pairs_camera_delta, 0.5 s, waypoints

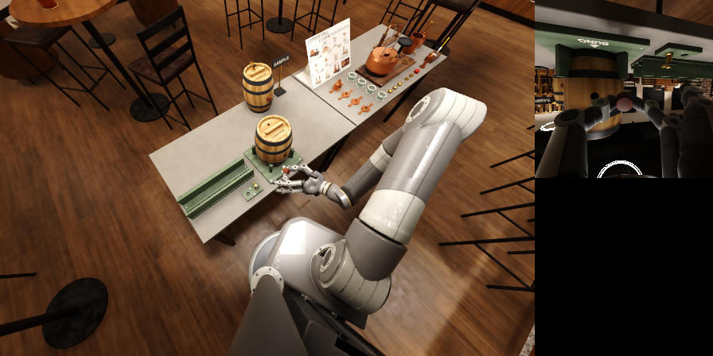R 108 -27 868, -75 -38 54, -61 70 -36, 22, tips 0 -23 175, 30 100 175, 0 22 177, -30 95 176. Base. Camera 916, 0 -42 -91

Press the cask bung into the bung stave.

position x=+33 y=-35 z=+18 rotation rx=+15.0 ry=-6.0 rz=+17.9 grip=-15 thumb thumb_x=+0 thumb_y=+36 thumb_z=-19 index index_x=+0 index_y=+0 index_z=+0 middle middle_x=+0 middle_y=-53 middle_z=-34 ring ring_x=+0 ring_y=+0 ring_z=+0 | base forward=+0 left=+0 turn_left=+0.0
